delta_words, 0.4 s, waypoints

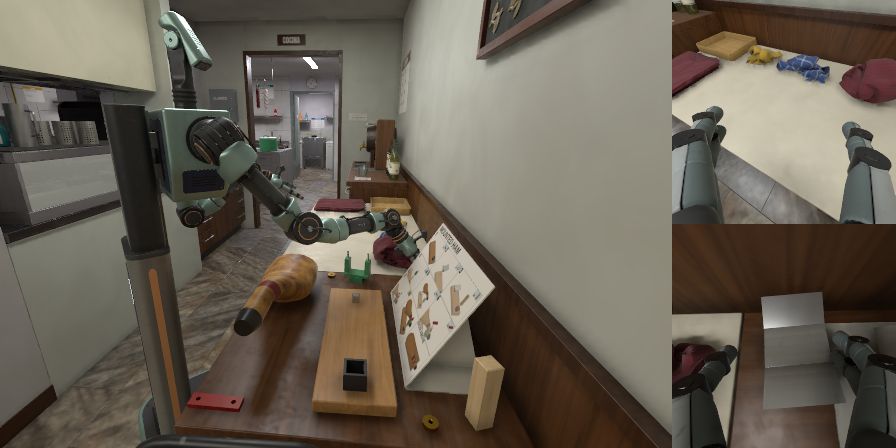R 332 487 1030, 64 76 -4, -6 0 -100, 105, tips 0 -62 146, 12 61 147, -12 61 147. L -185 306 1471, 78 51 35, 37 7 -93, 126, tips 0 75 145, 12 -74 147, -12 -74 147. Base. Camera 556, 0 30 95, 100 -1 0

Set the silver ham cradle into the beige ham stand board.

R right 14 down 22 near 15 tipaway 0 open 1t500501500i500500500m500500500 L right 0 tipaway 0 B500500500
